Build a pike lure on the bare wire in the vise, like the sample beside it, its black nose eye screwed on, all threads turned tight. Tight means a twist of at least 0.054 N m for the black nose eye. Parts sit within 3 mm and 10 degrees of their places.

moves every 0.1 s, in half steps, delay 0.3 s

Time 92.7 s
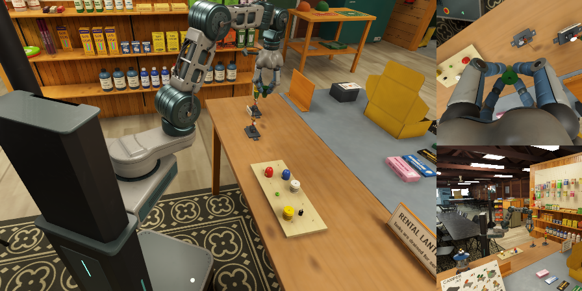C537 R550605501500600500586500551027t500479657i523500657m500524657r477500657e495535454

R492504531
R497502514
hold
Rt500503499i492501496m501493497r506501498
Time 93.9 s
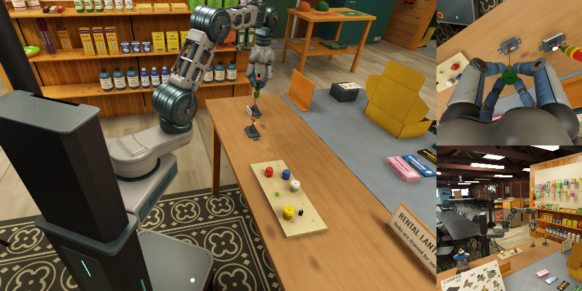C537 R546607516500600500586500551027t500478657i522500657m500524657r476500657e495540465

R500518500
R499522499
R499536499
R500550500
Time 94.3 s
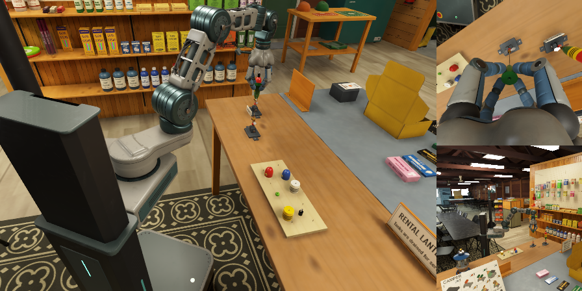C537 R546610516500600500586500551027t500478657i522500657m500524657r476500657e496540466

R500566500
R500576500
R499580499
R500578500
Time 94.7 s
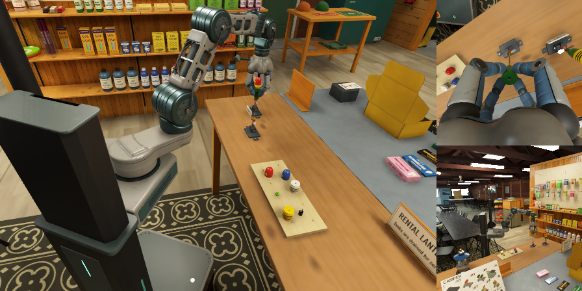C537 R546620516500600500586500551027t500478657i522500657m500524657r476500657e497541467

R500568500
R500554500
R499536499
R499524499
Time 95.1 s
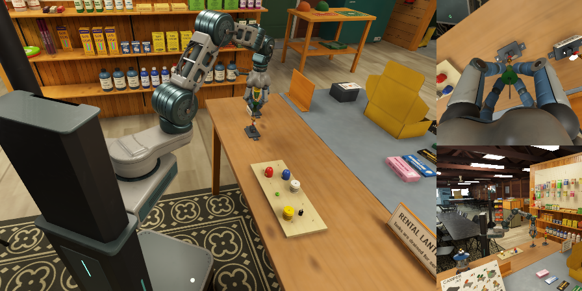C537 R546634516500600500586501551027t500478657i522500657m500524657r476500657e499544469

R500512500
hold
hold
hold
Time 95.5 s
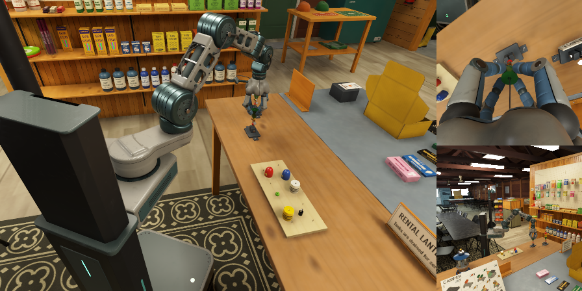C537 R546641516500600500586500551027t500478657i522500657m500524657r477500657e500546470

Rt500502500i496500499m500497499r503500499
R500498500t500501500i500500501m500501500r500500499
R500486500t500498500i502500500m500502500r498500500
R500470500t500496499i504500499m500504500r496500500
R500446500t500489500i509500499m500509500r491500500
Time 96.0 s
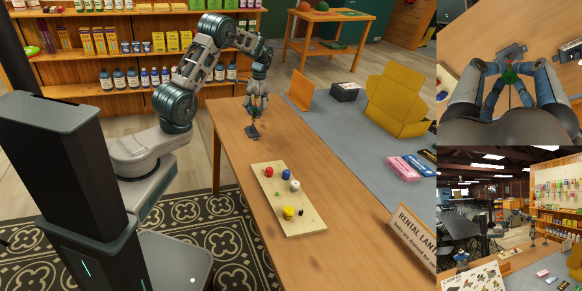C537 R546641516500600500586500551028t500478658i523500657m500525657r476500657e500546470

R500426500t500491500m500507500r493500500
R500408500m500504500
R500402494e487480476
R503420469500498500500
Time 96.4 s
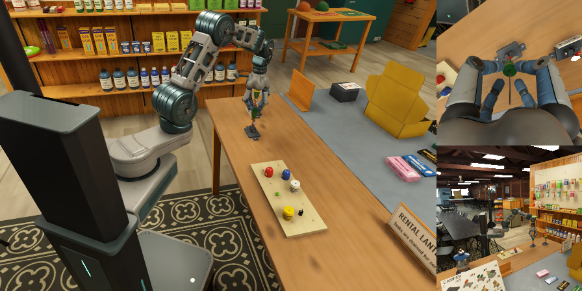C537 R546632516500600500586500551042t500470657i529500657m500531657r470500657e499544469

R508446438500494500500
R511476409499490501500
R510496395499488501500
R513508390500486500500
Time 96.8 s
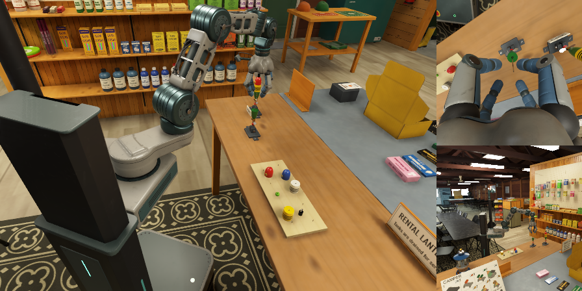C537 R547613510501600500585499553047t500467657i533500657m500533657r467500657e495538461

R513512390500486500500
R512514391499486501500
R512518391499486501500
R512522391499486501500
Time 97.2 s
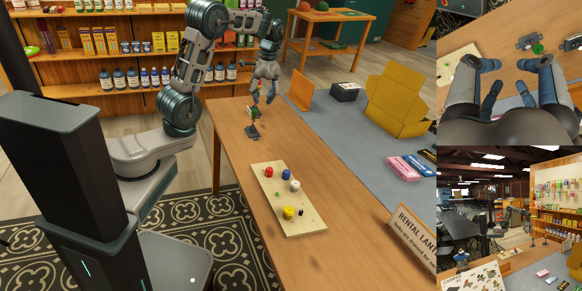C537 R550613487501600501579499561047t500467657i533500657m500533657r467500657e492532446

R510524392500486500500
R510524392500486500500
R512526394500486500500
R512528394497486500500
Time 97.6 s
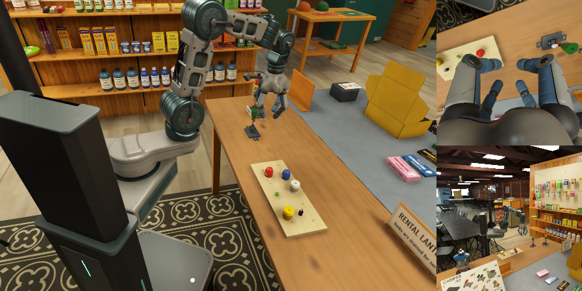C537 R552617465500600501572500569047t500467657i533500657m500533657r467500657e491530434

R512532394497486500500
R510534395500486500500
R512536394500486500500
R512538397500486500500
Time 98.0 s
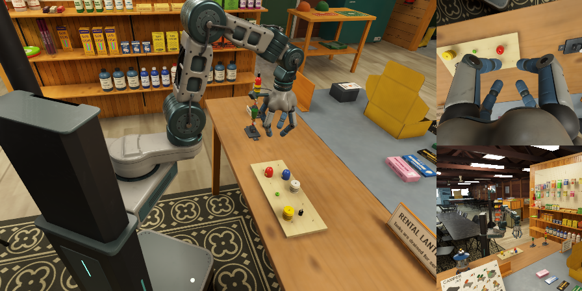C537 R555623442500600500565500576047t500467657i533500657m500533657r467500657e492529424

R511540398499486499500
R511544398499486499500e524506447
R512548399500486500500
R512552402500486500500
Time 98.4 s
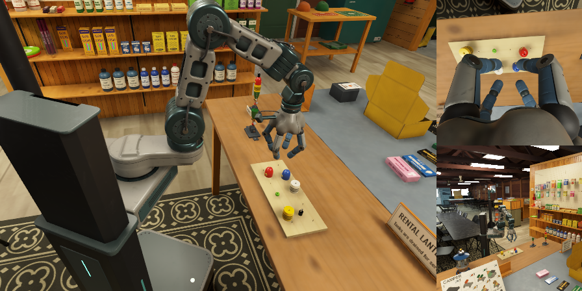C537 R557629423500600501558499582047t500467657i533500657m500533657r467500657e494529417

R511554407499486499500
R508554418499486499500
R508550432499486499500
R505542452499490499500
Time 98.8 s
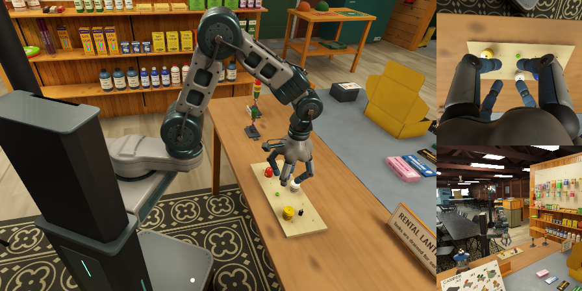C537 R559639402500600501549500587047t500467657i533500657m500533657r467500657e501531406

R503532469499492499500
R501518484
hold
R500502500
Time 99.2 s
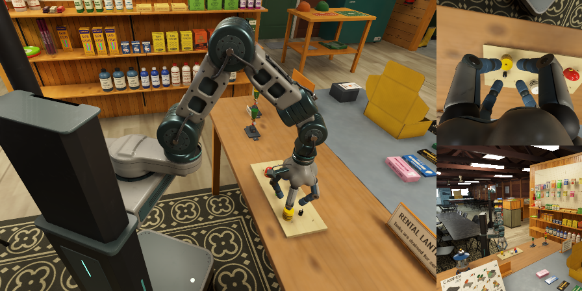C537 R561649390500600500541500591047t500467657i533500657m500533657r467500657e508535398

hold
hold
R499516501
R499532501
R499546501
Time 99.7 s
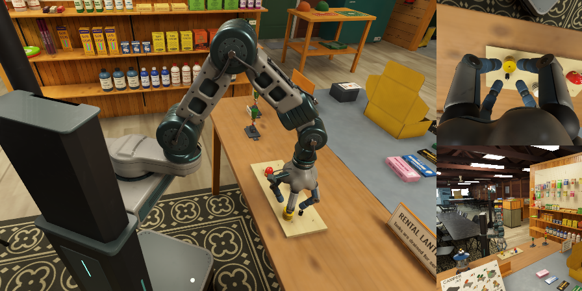C537 R561650388500600500539500592047t500467657i533500657m500533657r467500657e509536396

R499548501
R499542501
R500532500500500500500
R500522500
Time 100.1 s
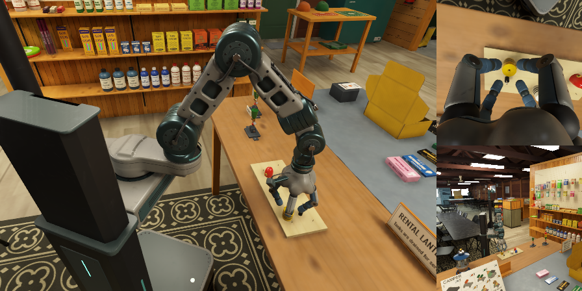C537 R561655388500600500539500592047t500467657i533500657m500533657r467500657e513538396

R500514500
R500508500
hold
hold
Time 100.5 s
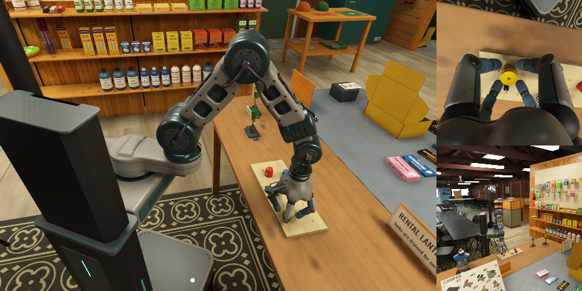C537 R561662388500600500539500592047t500467657i533500657m500533657r467500657e517541395

hold
Rt500504500i496500500m500496500r505500500
hold
Rt500504500m500496500
Rt500504500i496500500m500496500r505500500
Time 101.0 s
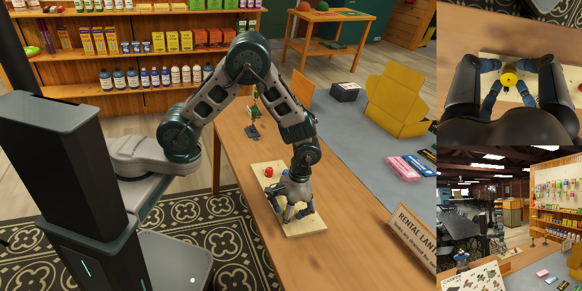C537 R561663388500600500539500592047t500467657i533500657m500533657r467500657e517542395

Rt500504500i496500500m500496500
Rt500504500i496500500m500496500r505500500
Rt500505500i496500500m500496500r505500500
Rt500501500i499500500m500499500r501500500
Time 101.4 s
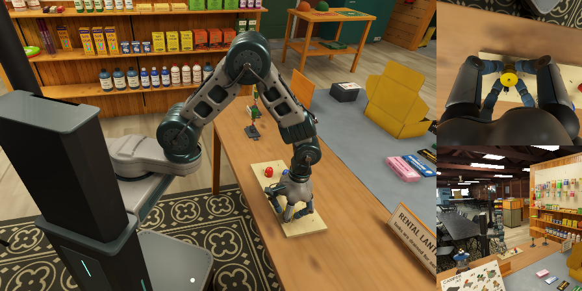C537 R561663388500600500539500592034t500474657i527500657m500527657r474500657e517542395

Rt500503498i495500498m500495498r505500497
Rt500504497i492500496m500492496r508500496
R500500500
R500498500i493500497m500493497
R500490500t500504499
R500482500
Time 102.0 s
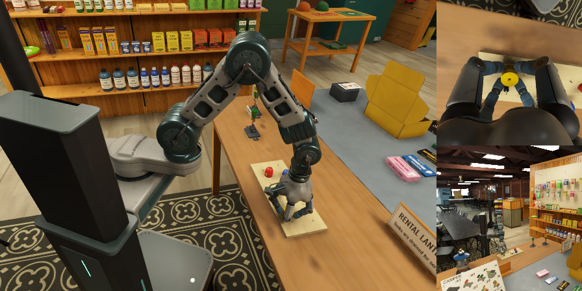C537 R561663388500600500539500592031t500475657i526500657m500525657r476500657e517542395

R499468504
R499450510
R497432525
R496420544
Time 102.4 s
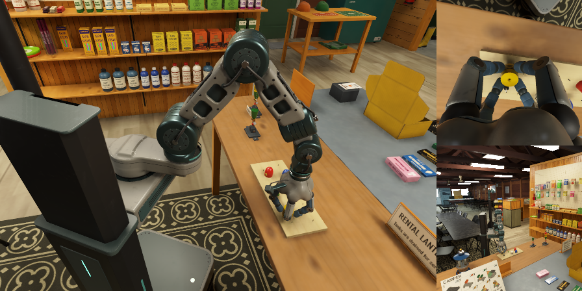C537 R561660388500600500539500592031t500475657i526500657m500525657r476500657e515539396

R495418562
R492422574
R492430582
R491438589
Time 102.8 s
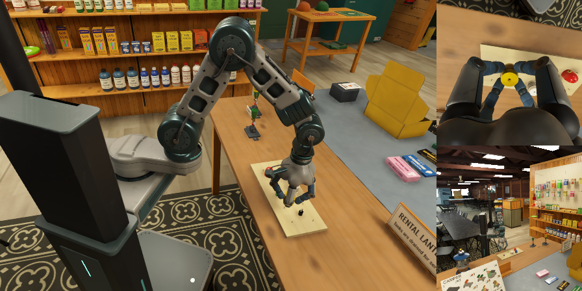C537 R560645395501600500540500592031t500475657i526500657m500525657r476500657e504533402

R491446595
R491452598
R489456599
R489460602
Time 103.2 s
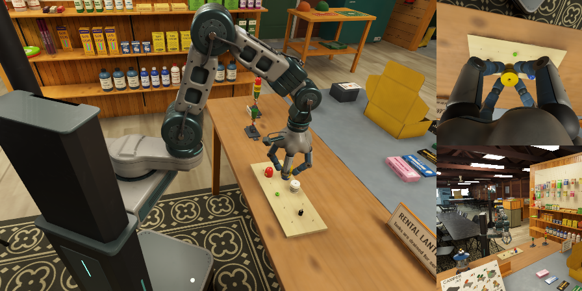C537 R558631410501600500540500592031t500475657i526500657m500525657r476500657e496530409

R488464603
R490470605
R488472606e499502535
R488476606
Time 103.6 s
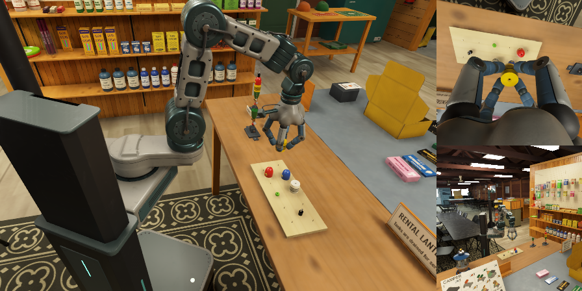C537 R556620433500600500540500592031t500475657i526500657m500525657r476500657e490528420

R488478606
R488480609
R488484609
R490486608
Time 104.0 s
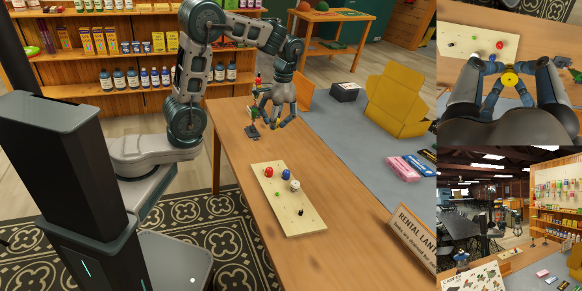C537 R553614455500600500540500592031t500475657i526500657m500525657r476500657e490529429

R488488606
R488490609
R488494609
R488496609
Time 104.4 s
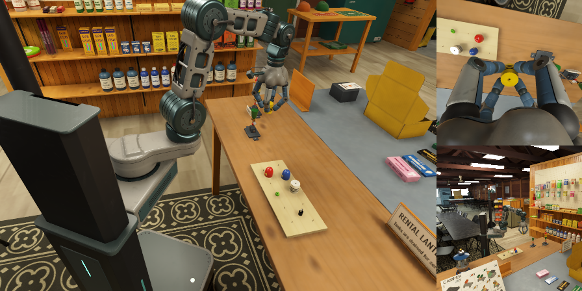C537 R551610475500600500540500592031t500475657i526500657m500525657r476500657e492530438

R488498603
R491500592
R492504574
R493504552
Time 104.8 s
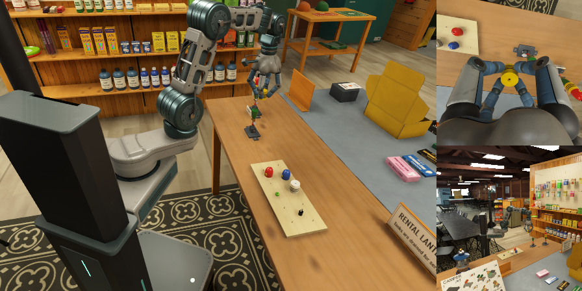C537 R548608498500600500540500592031t500475657i526500657m500525657r476500657e495534452

R496504533
hold
hold
hold
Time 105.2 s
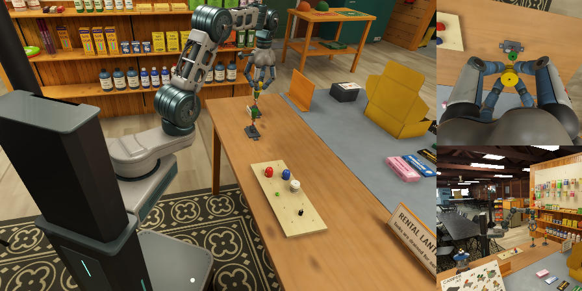C537 R546608515500600500540500592031t500475657i526500657m500525657r476500657e497540464

hold
R500502500
R500506500
R500514500
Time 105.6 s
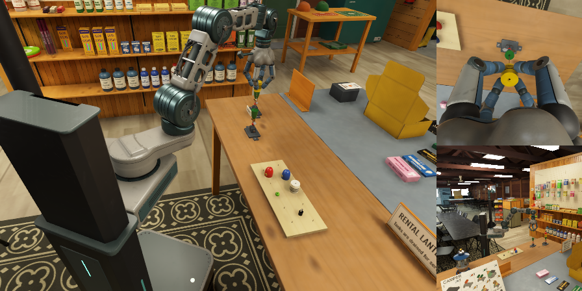C537 R546608516500600500539500592031t500475657i526500657m500525657r476500657e497540464

R501518499
R501518499
R500516500
R499514501
R499516501
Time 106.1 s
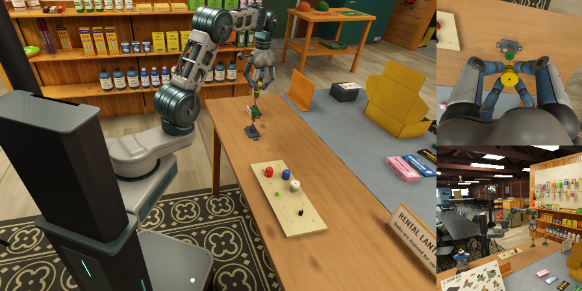C537 R547611516500600500540500592031t500475657i526500657m500525657r476500657e497540464

R500520500
R499530499
R499542499
R500552500
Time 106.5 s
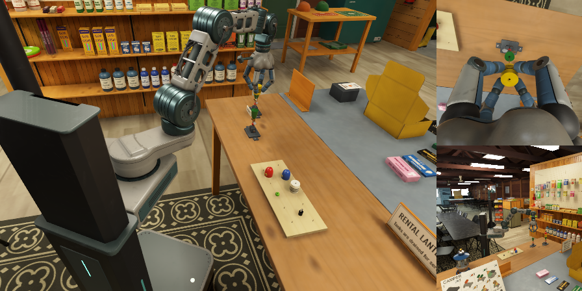C537 R547614516500600500539500592031t500475657i526500657m500525657r476500657e497541464

R500556500
R500554500
R500552500
R500544500
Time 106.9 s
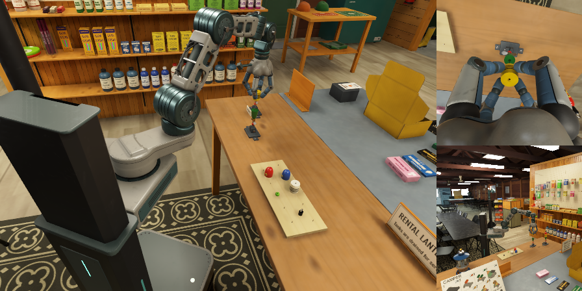C537 R547621516500600500539500592031t500475657i526500657m500525657r476500657e498542465

R500530500
R500516500
hold
R500504500
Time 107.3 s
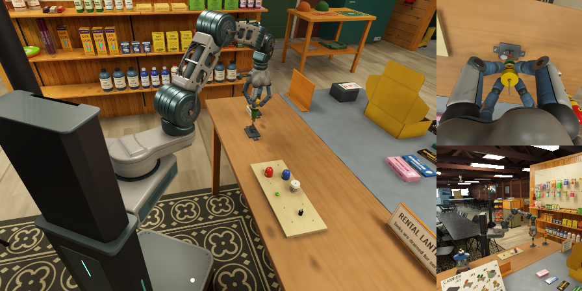C537 R547631516500600500539500592031t500475657i526500657m500525657r476500657e500544467

hold
hold
R500500500t500503499i495499499m500495499r506499498
R500496500t500501499i498500499m500498499r502500499
R500486500t500499500i501500500m500501500r499500500
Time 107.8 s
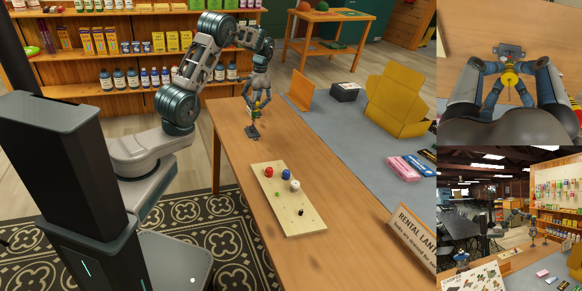C537 R547633516500600500539500592031t500475657i526500657m500525657r476500657e500544467

R499472499t500497500i503500500m500503500r497500500
R499448499t500495500i505500500m500505500r495500500
R500428497t500494500i506500500m500506500r493500500
R503420483i503500500m500504500
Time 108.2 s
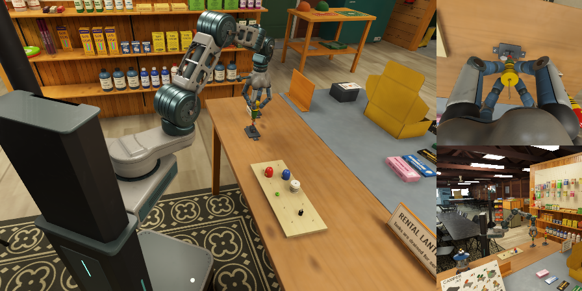C537 R547631516500600500540500592033t500474657i527500657m500527657r475500657e500543466

R503432460499502501500r497500500
R508464426500506500500
R509498400500506500500
R510520387499506501500e494472424
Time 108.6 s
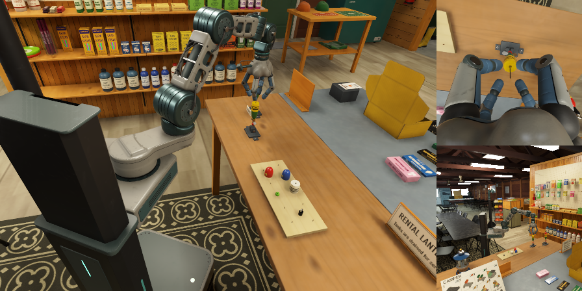C537 R547618515500600500539500592044t500468657i532500657m500532657r469500657e497540464

R509530388499506501500
R509536391500506500500
R509540394500506500500i501500500
R509546394499506501500
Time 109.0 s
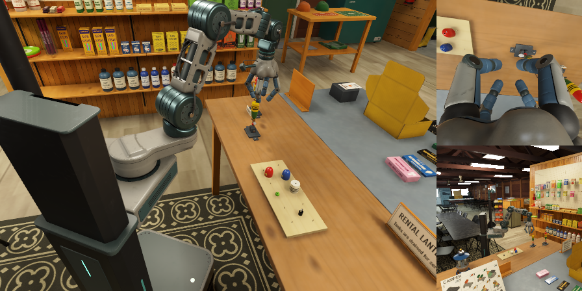C537 R549616493500600500543500590045t500468657i532500657m500532657r468500657e495533447

R510550395499506501500
R509556400500506500500
R508560404500506500500
R506566408500506500500
